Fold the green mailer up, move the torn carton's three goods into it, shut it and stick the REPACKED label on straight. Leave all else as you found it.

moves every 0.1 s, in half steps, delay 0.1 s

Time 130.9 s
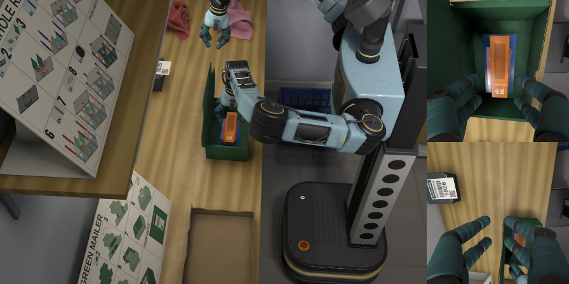C551 R495788597487599502598513485020t519482631i519517631m481518631r481482631e567741636 L507825541491600502599509486049t519533631i519467631m481467631r481533631e531750468

R493500434499500502500 L479466359499500502500e532490378
R490500414 L475478352499500504500e540498378
R488500405 L471488352500500506500e547506383
R490500401 L464494354499498508500e551512389
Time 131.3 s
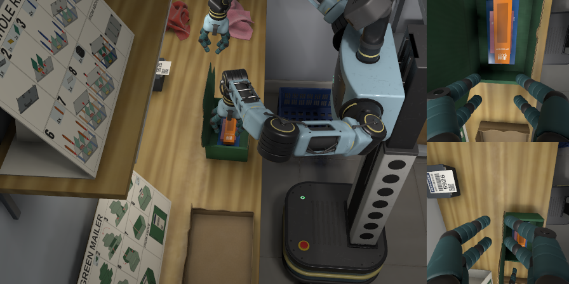C551 R494788589487599502598514485020t519482631i519517631m481518631r481482631e564740632 L503817520489599502598511486049t519533631i519467631m481467631r481533631e536746449

R490504401 L450500368499498508500e543520411
R490512401498498499500 L433502394499500508500e528520444
R488524405499498497500 L422504431500500506500e510514478
R488540411498498495500 L422502469
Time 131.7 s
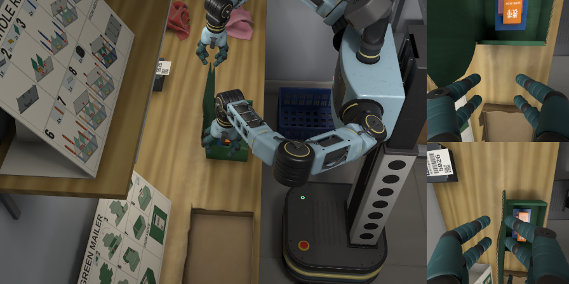C551 R492788573487599502598514486020t519482631i519517631m481518631r481482631e557738622 L496817499485599503598515486049t519533631i519467631m481467631r481533631e543749433

R490552420498500493500 L439502494499500504500
R490560425498500493500 L465500505
R493560430498500493500
R494556437498500493500
